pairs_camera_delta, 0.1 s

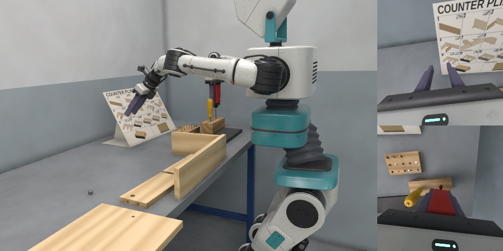R 153 -125 1775, 3 98 22, 63 -19 75, 42. L -272 -62 1459, -56 70 44, 44 -20 88, 44. Base. Camera 420, -3 -98 -21

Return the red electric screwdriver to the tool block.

R: position x=+1 y=+25 z=+5 rotation rx=+0.0 ry=+0.0 rz=+0.0 grip=-10 | base forward=+0 left=+0 turn_left=+0.0
